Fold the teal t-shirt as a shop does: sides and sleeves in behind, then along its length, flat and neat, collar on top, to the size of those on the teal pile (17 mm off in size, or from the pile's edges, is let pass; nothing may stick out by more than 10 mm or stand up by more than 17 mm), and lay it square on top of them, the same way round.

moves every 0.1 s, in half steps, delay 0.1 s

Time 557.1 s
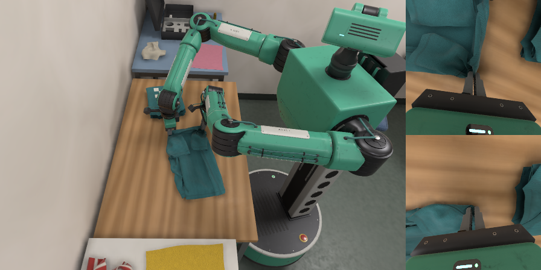C551 R470750455498600506475494597007e503656530 L506750465483599502476494597004e525663378

R500518506502500502505 L502516506504500500510e502532498
R498516512504500502500 L500516512504500502505
R496508514504500500513 L496508514504498502508
R497502518504500500500 L497502520504500502500
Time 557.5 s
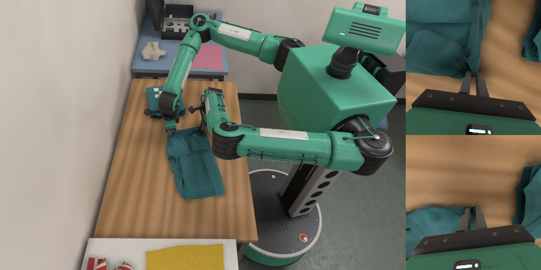C551 R469753457498600508475492597021e503657530 L506753467482598504476492597009e525667378

R497500522504500502505 L497500522504500500508e504526510
R497498524 L497500522
R497500524502500502503 L495500522502500502503
R497500522504500502500 L497498524504500502500
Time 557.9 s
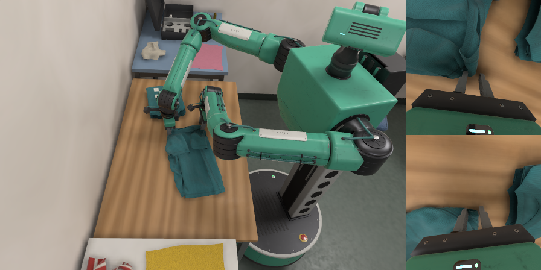C551 R468753461497600510475490596030e504657532 L505754472483598506475490596030e526671381

R497500522 L497498524504500502500e504522514
R495498522504500500500 L495498522e506524510
R495498522 L495498520504500502500
R497496520 L497496520e506520512
